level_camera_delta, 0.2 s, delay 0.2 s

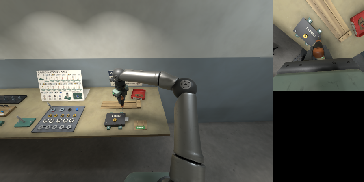R -109 543 525, -2 100 1, 61 0 79, 31. Camera 750, 0 65 76, 100 0 0

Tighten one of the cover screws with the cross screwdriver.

R499505499500575499491
